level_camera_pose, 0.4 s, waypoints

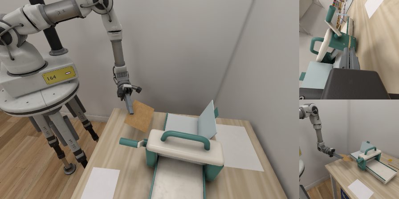R -88 454 444, 28 21 -94, -39 92 10, 0. Camera 550, -1 65 76, 100 1 0
R478613361528521406461592510000

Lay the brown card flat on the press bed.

R513612351527522406460591510000
